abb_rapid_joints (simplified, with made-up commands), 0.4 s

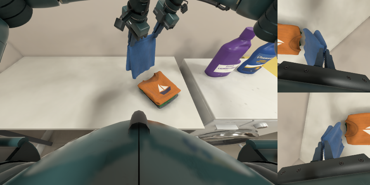R joints 111 17 -106 51 -60 70 80, 655 -87 1107, 28 35 -89, -69 -57 -44, 7. L joints 116 8 -102 76 -91 91 -165, 557 35 1108, 41 22 -89, 68 58 45, 7. Torso joints 384. Base. Head 0 52. Camera 105 -1 1305, 62 0 -79, 0 -100 0
T_ROB_R: MoveAbsJ [110.6,17.2,-106.2,51.4,-59.7,69.6,80.0], v10, fine, tool0;
T_ROB_R: g_MoveTo 7.1;
T_ROB_L: MoveAbsJ [115.8,8.3,-101.9,76.4,-90.8,90.8,-165.3], v10, fine, tool0;
T_ROB_L: g_MoveTo 6.6;
Set_torso [384.0];
Set_base [0.0,0.0,0.0];
Set_head [0.1,51.9];

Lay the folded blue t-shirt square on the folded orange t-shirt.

T_ROB_R: MoveAbsJ [110.6,17.2,-106.2,51.4,-59.7,69.5,80.1], v30, fine, tool0;
T_ROB_R: g_MoveTo 6.7;
T_ROB_L: MoveAbsJ [115.8,8.3,-101.9,76.5,-90.9,90.8,-165.3], v30, fine, tool0;
T_ROB_L: g_MoveTo 6.9;
Set_base [0.0,-10.0,0.0];
